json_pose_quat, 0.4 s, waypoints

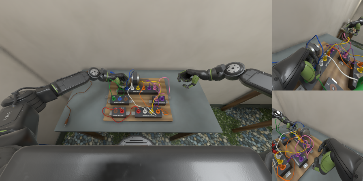R 429 -263 152, -25 54 -80, 91 40 -1, 12, tips 17 28 106, 17 66 108, 6 44 74, -10 41 66, -21 39 60. L 472 59 77, -42 -63 -66, -83 56 -1, 0, tips 18 -36 106, 20 -52 108, 6 -43 68, -10 -41 61, -21 -40 55. Base. Head 0 56. Camera 93 -1 587, 56 0 -83, 0 -100 0
{"right": {"position": [0.429, -0.263, 0.152], "rotation": [0.265, -0.519, -0.795, -0.169], "gripper": 0.012, "thumb": [0.017, 0.028, 0.106], "index": [0.017, 0.066, 0.108], "middle": [0.006, 0.044, 0.074], "ring": [-0.010, 0.041, 0.066], "little": [-0.021, 0.039, 0.060]}, "left": {"position": [0.472, 0.059, 0.077], "rotation": [0.363, 0.425, -0.806, 0.197], "gripper": 0.000, "thumb": [0.018, -0.036, 0.106], "index": [0.020, -0.052, 0.108], "middle": [0.006, -0.043, 0.068], "ring": [-0.010, -0.041, 0.061], "little": [-0.021, -0.040, 0.055]}, "base": [0.000, 0.000, 0.000], "head": [0.002, 0.979]}

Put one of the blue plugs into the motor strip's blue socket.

{"right": {"position": [0.429, -0.264, 0.151], "rotation": [0.264, -0.520, -0.794, -0.169], "thumb": [0.017, 0.028, 0.107], "little": [-0.021, 0.039, 0.059]}, "left": {"position": [0.472, 0.059, 0.066], "rotation": [0.363, 0.424, -0.805, 0.201], "thumb": [0.018, -0.043, 0.103], "index": [0.020, -0.048, 0.106], "middle": [0.006, -0.043, 0.069]}, "head": [0.002, 0.976]}
